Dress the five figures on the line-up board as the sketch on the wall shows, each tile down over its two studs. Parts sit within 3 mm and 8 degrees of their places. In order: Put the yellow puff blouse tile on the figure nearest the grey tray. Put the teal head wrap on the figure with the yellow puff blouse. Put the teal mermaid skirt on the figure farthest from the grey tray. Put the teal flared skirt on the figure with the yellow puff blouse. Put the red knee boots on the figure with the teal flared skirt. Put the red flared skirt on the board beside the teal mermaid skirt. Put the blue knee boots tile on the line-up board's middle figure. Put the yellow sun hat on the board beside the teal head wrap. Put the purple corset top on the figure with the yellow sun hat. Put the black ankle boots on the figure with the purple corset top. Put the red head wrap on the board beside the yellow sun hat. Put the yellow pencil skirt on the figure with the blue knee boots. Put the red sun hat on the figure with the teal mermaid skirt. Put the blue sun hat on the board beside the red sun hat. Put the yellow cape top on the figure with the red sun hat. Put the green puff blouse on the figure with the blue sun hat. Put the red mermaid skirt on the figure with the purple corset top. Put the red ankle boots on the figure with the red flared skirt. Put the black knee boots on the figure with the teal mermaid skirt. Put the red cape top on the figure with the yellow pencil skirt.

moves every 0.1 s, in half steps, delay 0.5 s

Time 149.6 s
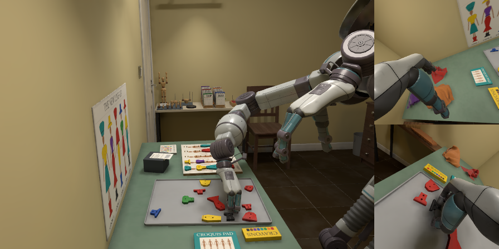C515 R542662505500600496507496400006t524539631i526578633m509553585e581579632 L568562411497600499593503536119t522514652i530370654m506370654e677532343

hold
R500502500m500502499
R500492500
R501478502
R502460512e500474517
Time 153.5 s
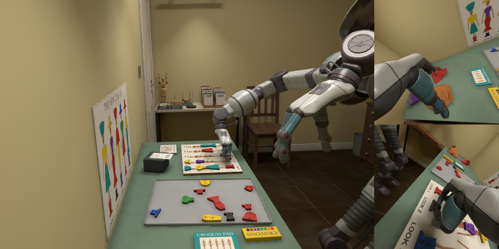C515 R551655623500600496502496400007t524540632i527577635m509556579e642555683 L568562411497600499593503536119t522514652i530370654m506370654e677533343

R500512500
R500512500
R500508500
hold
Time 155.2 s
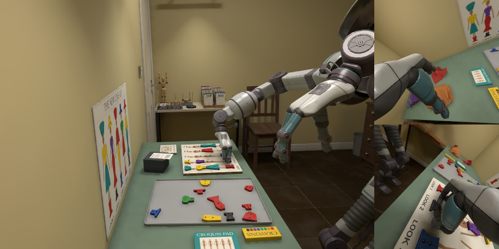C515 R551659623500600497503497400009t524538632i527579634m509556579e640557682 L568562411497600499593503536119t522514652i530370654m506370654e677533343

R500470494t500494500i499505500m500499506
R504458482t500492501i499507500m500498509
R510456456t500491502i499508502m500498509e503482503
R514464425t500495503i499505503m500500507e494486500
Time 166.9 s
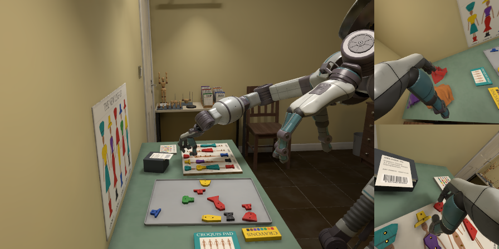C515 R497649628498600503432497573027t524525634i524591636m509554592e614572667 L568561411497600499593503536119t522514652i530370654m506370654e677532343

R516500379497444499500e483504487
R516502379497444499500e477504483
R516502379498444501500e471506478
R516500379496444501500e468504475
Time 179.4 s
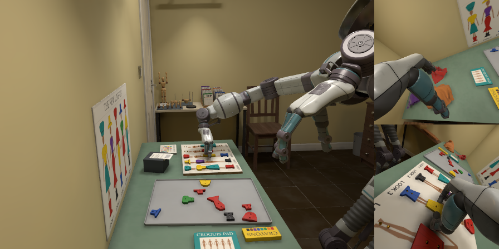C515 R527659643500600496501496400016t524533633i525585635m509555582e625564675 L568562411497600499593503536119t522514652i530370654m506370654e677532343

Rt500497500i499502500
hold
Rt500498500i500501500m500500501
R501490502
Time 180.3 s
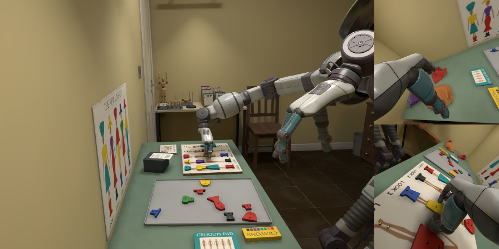C515 R527659643500600496501496400021t524530633i525588635m509555582e625564675 L568562410497600499593503536119t522514652i530370654m506370654e677532343

R479490388499498498500e471502485
R480496384m500500503e465510481
R481502381500498500500e462514477
R479500382e459514474
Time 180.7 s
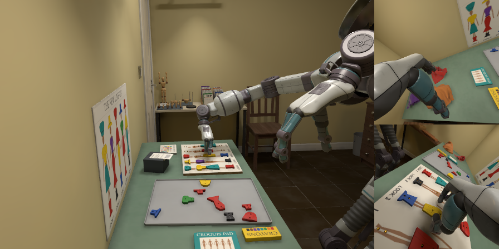C515 R527653641500600496501496400022t524528633i525588635m509554585e626562676 L568562411497600499593503536119t522514652i530370654m506370654e677532343

R479500382498498501500e456514471
R479498382498498501500e452514468
R480500384e451516464
R479500382500498500500e447516459
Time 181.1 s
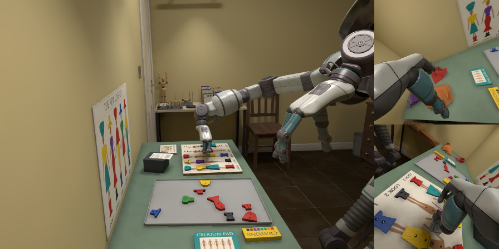C515 R523649618501600497502497400022t524528633i525588635m509554592e619562672 L568562411497600499593503536119t522514652i530370654m506370654e677532343

R479500382e446514456
R479500382498498501500e445514454
R479500382e446514451
R479502382498498501500e444514446
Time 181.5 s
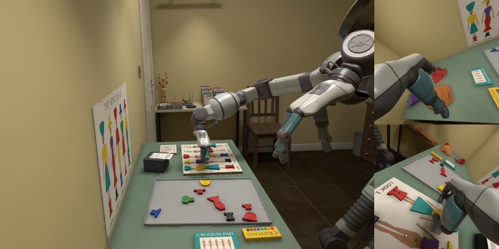C515 R519649597500600497504497400022t524528633i525588635m509555593e612564668 L568562411497600499593503536119t522514652i530370654m506370654e677532343

R479502382e442514440
R480506386501498502500e446514439
R483516400501498502500e453518440
R486526420e462520448
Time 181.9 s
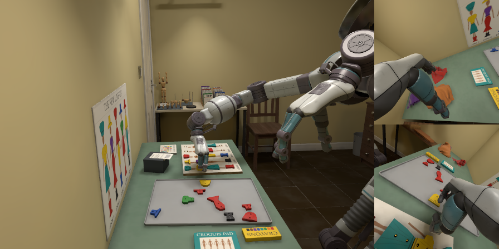C515 R514649571501600496505496400022t524528633i525588635m509555593e598568656 L568562411497600499593503536119t522514652i530370654m506370654e677533343

R492534454
R497534480
R499522496
R500510500
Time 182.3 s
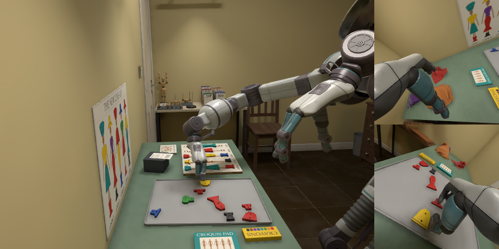C515 R511650550501600496506496400022t524528633i525588635m509555593e589570647 L568562411497600499593503536119t522514652i530370654m506370654e677532343

R500504500
hold
hold
hold
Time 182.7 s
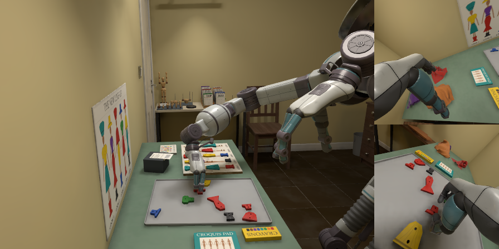C515 R509656539501600497507497400022t524528633i525588635m509555593e584574639 L567562410497600499593503536119t522514652i530370654m506370654e677533343

hold
R501506502
R503512501
R503518501
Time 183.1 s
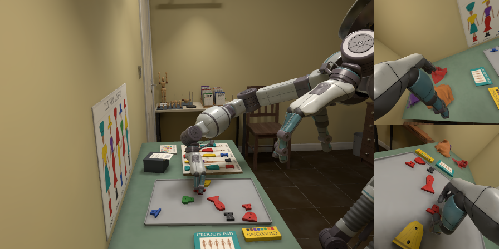C515 R509657539500600496507496400022t524528633i525588635m509555593e584575638 L568562411497600499593503536119t522514652i530370654m506370654e677533343

R500516500
R498514501
R499512498t500501500i500498500
R500510500i500499500
R500508500t500503500i500497500m500500498
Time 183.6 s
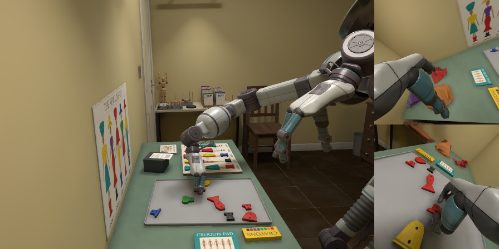C515 R509659539500600496507496400022t524528633i525588635m509555593e584576638 L568562411497600499593503536119t522514652i530370654m506370654e677533343

R500510500500498500500t501505499i501495499m500499496
Rt501506499i501494498
R502508499t501505499m500500496
Rt500505500i500497500m500500496
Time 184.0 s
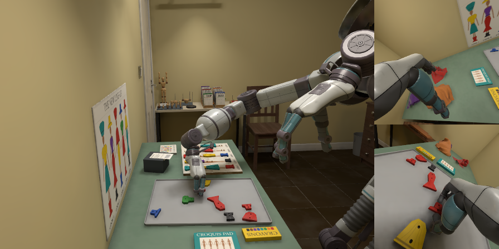C515 R509661539500600496506496400021t524529633i525587635m509555593e584577638 L568562411497600499593503536119t522514652i530370654m506370654e677532343

Ri500497500m500500496
Ri500496500m500500496
Rt501505500m500500496
Ri501495499m500500496
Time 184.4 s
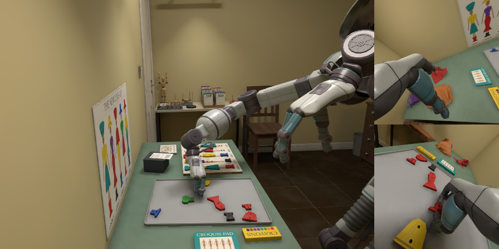C515 R509662539500600496507496400015t524533631i526582633m509554589e584577637 L568562411497600499593503536119t522514652i530370654m506370654e677532343

R501502497t501505499m500500497
R501490497
R499474504500502500500m500501498e500480513
R498454513500506500500e506470521
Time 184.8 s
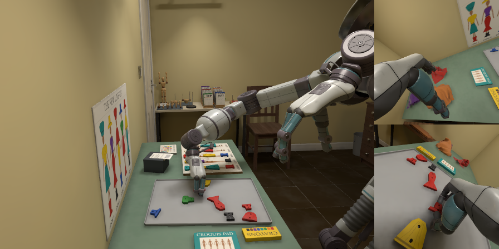C515 R509662539500600497507497400013t524534632i526582634m509554584e584577637 L568562411497600499593503536119t522514652i530370654m506370654e677533343

R496448537500512500500e518466538
R495454568498520501500e535470556
R490468597500530500500e550472567
R488478610499534498500e556476567
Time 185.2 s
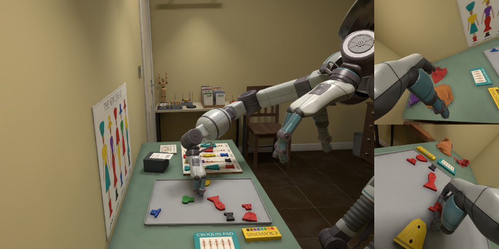C515 R509661539500600497507497400013t524534633i526582634m509554580e584577637 L568562411497600499593503536119t522514652i530370654m506370654e677533343

R488488615499536498500e559478564
R490500614500536500500e559482559
R488500615501536502500e558482556
R488500615500536500500e556482550
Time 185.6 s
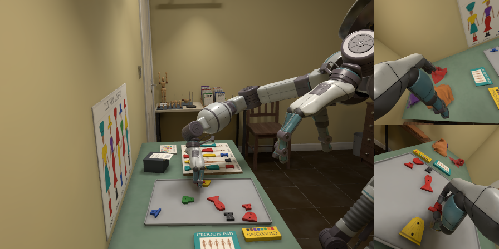C515 R508652546500600497499497400014t524534633i526582634m509555579e587571644 L568562410497600499593503536119t522514652i530370654m506370654e677533343

R488500615500536500500e554484544
R488498615500536500500e553482541
R488500615501536502500e551482537
R489502617500538500500e548482534
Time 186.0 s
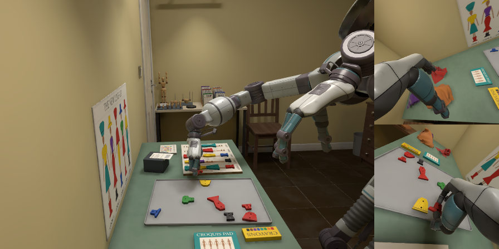C515 R506649568500600496475496403014t524534633i526582634m509555579e599567657 L568562411497600499593503536119t522514652i530370654m506370654e677532343

R488500615500536500500e544482529
R488502615502536499500e541484526
R488500615503536501500e536484523
R488502615503536501500e535486521
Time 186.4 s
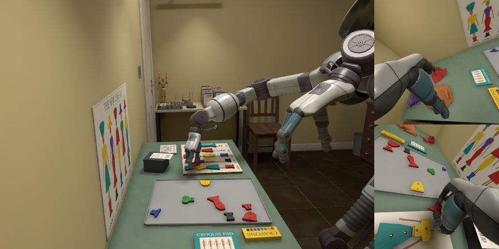C515 R503649594499600496449496414014t524534633i526582634m509555579e612562668 L568562411497600499593503536119t522514652i530370654m506370654e677532343

R488500615501536502500e532486518
R488500615500536500500e526488514
R488500615500538500500e524488513
R488500615502538499500e520490510
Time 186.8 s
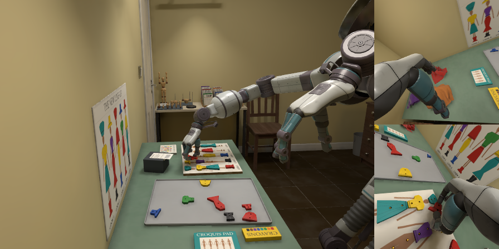C515 R501649614498600497431496427014t524534633i526582634m509555579e618560672 L568561411497600499593503536119t522514652i530370654m506370654e677532343

R488500615503536501500e513492508
R486498615503536501500e510492505
R487502613503536501500e505494502
R487500613502536499500e500496500
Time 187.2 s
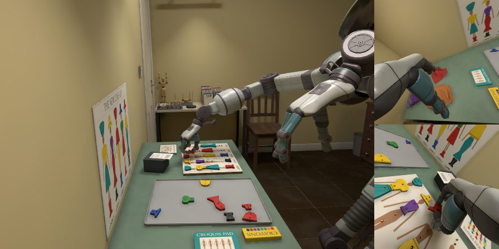C515 R498649637497600497415496447014t524534633i526582634m509555579e625557676 L568561411497600499593503536119t522514652i530370654m506370654e677532343

R488506604502534499500e495500498
R490514591503528501500e490506495
R491522563503520501500
R496526536503512501500
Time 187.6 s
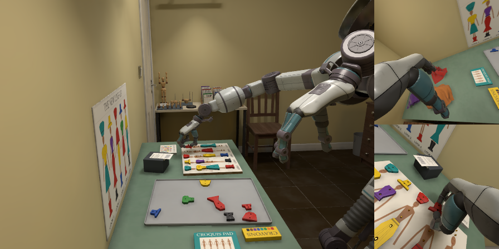C515 R495649663497600498404497473014t524534633i526582634m509555579e628556678 L568562411497600499593503536119t522514652i530370654m506370654e677532343

R498526511
R499516503
R497508499
R499502498
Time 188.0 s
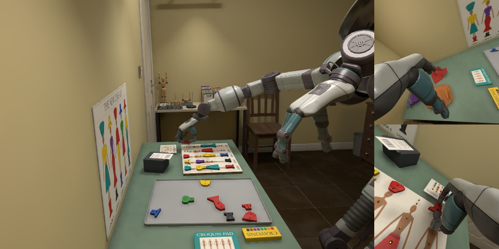C515 R493651683497600499400497494014t524534633i526582634m509555579e626556677 L568561411497600499593503536119t522514652i530370654m506370654e677532343

hold
hold
hold
R499500496
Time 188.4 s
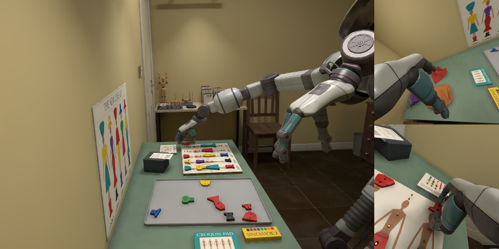C515 R493655686497600500400497498014t524534633i526582634m509555579e625558676 L568562411497600499593503536119t522514652i530370654m506370654e677532343

R498500494
R500502494
R501504497
R500508500
R498508501
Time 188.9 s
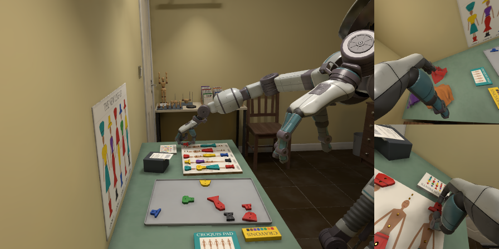C515 R493655686497600500400497498014t524534633i526582634m509555579e625558676 L568562411497600499593503536119t522514652i530370654m506370654e677532343

R500510500
R500510500
R502510499
R500508500
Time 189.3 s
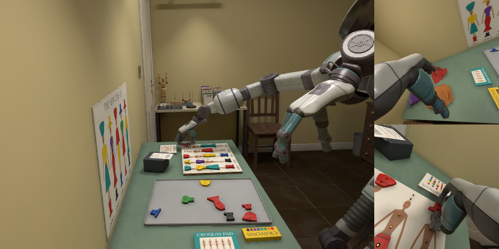C515 R493656685497600500400497498014t524534633i526582634m509555579e625558676 L568562411497600499593503536119t522514652i530370654m506370654e677532343

hold
R500504500
hold
hold
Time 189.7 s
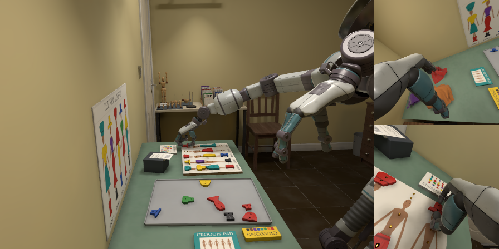C515 R492658685497600500400497498014t524534633i526582634m509555579e624559676 L568562411497600499593503536119t522514652i530370654m506370654e677532343

hold
Rt500503499i500497499
Rt500499500i500499500
Ri500501500
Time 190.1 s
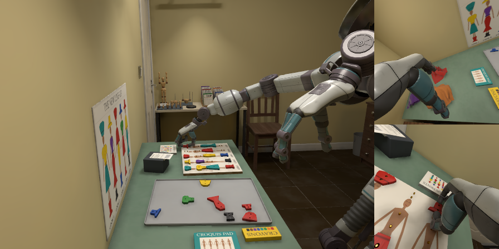C515 R493659685497600500400497498013t524534633i526582634m509555579e624560675 L568562411497600499593503536119t522514652i530370654m506370654e677532343

Rt500499500
Rt500499500i500501500
Rt500498500i500501500
Rt500495500i499504499
Rt501494501i500504499
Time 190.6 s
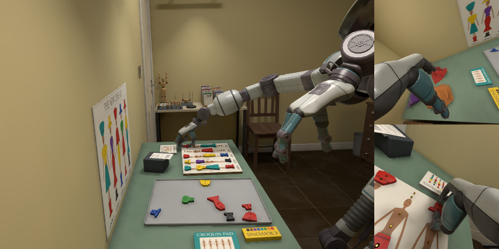C515 R493659685497600500400497498014t524534633i526582635m509555579e624560675 L568562411497600499593503536119t522514652i530370654m506370654e677532343

Rt501494501
Ri500500501
R501496502t500497500
R501484502i500499500
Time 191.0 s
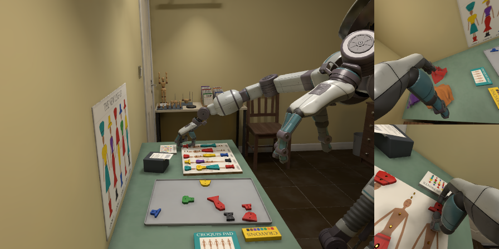C515 R492658685497600500400497498016t524533632i526585635m509555579e624560675 L568562411497600499593503536119t522514652i530370654m506370654e677532343

R499468498t500499500
R499452492t500501500m500499505
R498440471498502501500t500502500i500501500m500500507
R499436443m500501509e515462514
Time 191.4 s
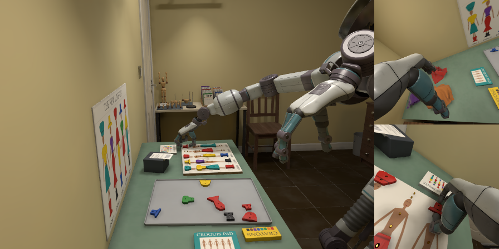C515 R493658685497600500400497498023t525528633i525588635m509555579e624560675 L568562411497600499593503536119t522514652i530370654m506370654e677532343

R499444415500504500500i499501501m500500508
R498456399500504500500m500499506
R496472389499506498500m500499504
R495484385499506498500m500500502
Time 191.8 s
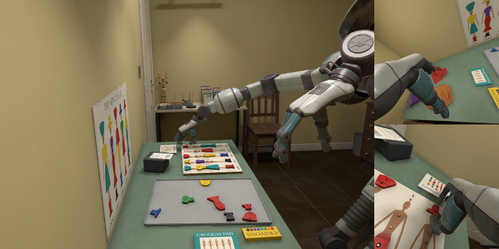C515 R493653685497600500400497498024t525526633i526587634m509555580e626557677 L568562411497600499593503536119t522514652i530370654m506370654e677532343

R492490382500506500500
R492496384500504500500e470502487
R490498383500504500500e464502483
R490500383500504500500e461510480
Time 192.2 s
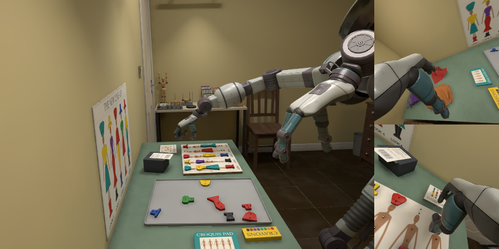C515 R493641667496600500400496501022t525528633i525588635m509554591e628551679 L568562410497600499593503536119t522514652i530370654m506370654e677532343

R490500383500506500500e458514477
R490502383499506498500e452514473
R486500384499506498500e446512468
R484500385500504500500
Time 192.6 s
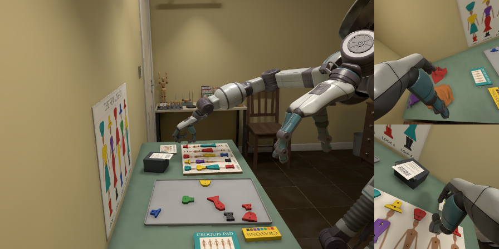C515 R492639647496600501400496504022t525528633i525588635m509554593e625551677 L568562411497600499593503536119t522514652i530370654m506370654e677532343

R486502384500504500500
R484500383500506500500
R482500383500506500500e435516449
R480500384500504500500e433512443
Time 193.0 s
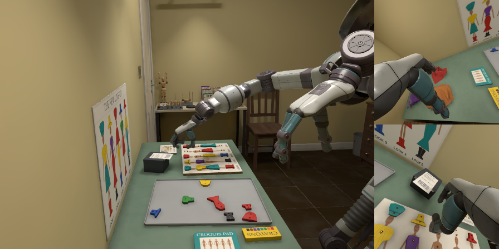C515 R489639621497600500400497509022t525528633i525588635m509554593e614554671 L568561411497600499593503536119t522514652i530370654m506370654e677532343

R480500386500504500500e434512441
R480502384500506500500e434518434
R478502385e435520430
R476498385500504500500e434518424
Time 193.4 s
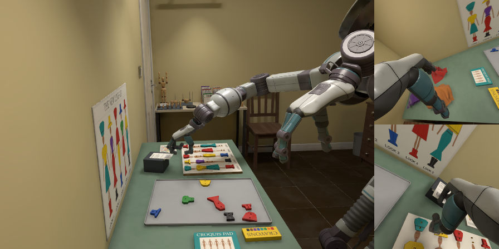C515 R487639600497600500401497512022t525528633i525588635m509554593e605558665 L568562411497600499593503536119t522514652i530370654m506370654e677533343

R476500385502506499500e436516421
R474500386501506502500e435514413
R473500384501506502500e440514411
R472498387e445512407
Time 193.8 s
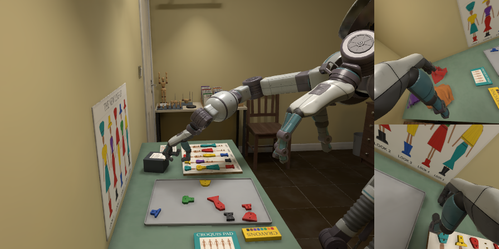C515 R483639577497600500401497515022t525528633i525588635m509554593e592560653 L568562411497600499593503536119t522514652i530370654m506370654e677532343

R472502387500504500500e448514402
R470504387500506500500e450512397
R468508388501506502500e453514392
R468512388501506502500e460514389
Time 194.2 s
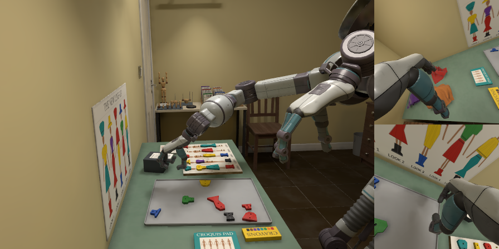C515 R478639551497600500402497520022t525528633i525588635m509554593e576564633 L568562411497600499593503536119t522514652i530370654m506370654e677532343

R467522391501504502500e468518386
R467534395501504502500e473522382
R473550412501504502500e483528393
R481560435e493532415
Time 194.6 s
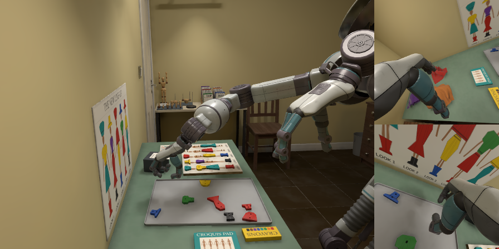C515 R472640529498600500403498523022t525528633i525588635m509554593e566567612 L568562411497600499593503536119t522514652i530370654m506370654e677532343

R487556462501502502500e501530444
R495548485e504524469
R497532499
R498516501
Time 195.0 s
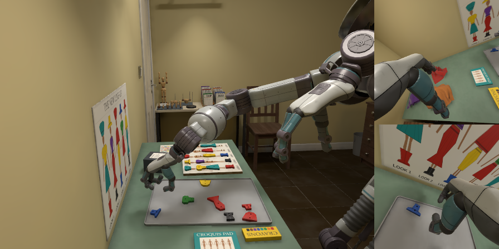C515 R466644510498600501404497526022t525528633i525588635m509554593e562569595 L568562411497600499593503536119t522514652i530370654m506370654e677532343

R501508502
hold
hold
hold
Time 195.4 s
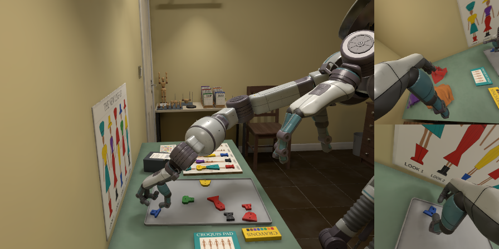C515 R463655500498600502404497528022t525528633i525588635m509554593e561575581 L568562410497600499593503536119t522514652i530370654m506370654e677533343

R502504495
R506506492
R506508492
R501506497
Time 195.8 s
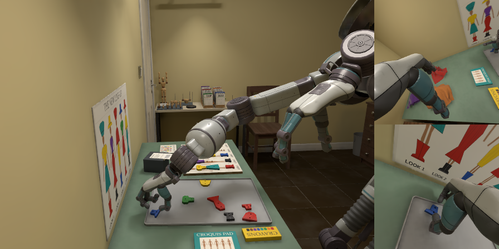C515 R463657500497600501404497528022t525528633i525588635m509554593e561576581 L568562411497600499593503536119t522514652i530370654m506370654e677532343

R500508500
R500508500
hold
R500504500t499501500i500498500
R504502499i500499499
